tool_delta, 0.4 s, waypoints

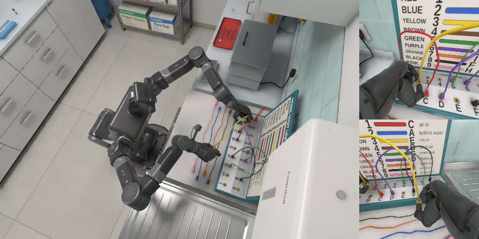R 109 1082 341, 44 81 40, 71 -3 -71, 1, tips 16 35 106, 18 57 108, 6 45 63, -10 44 56, -22 41 51. L 276 1095 484, 10 81 -58, -99 2 -13, 2, tips 16 -35 106, 19 -57 108, 6 -45 62, -10 -44 56, -22 -42 51. Base. Camera 1222, -6 90 43, 100 7 0

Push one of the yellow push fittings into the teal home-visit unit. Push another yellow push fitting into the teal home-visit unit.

R511508510500500500499t502511494i502488493m500500499r500500500l500500500 L525457552501500500499t505474482i505524482m500500500r500500500l500501500 B500501500
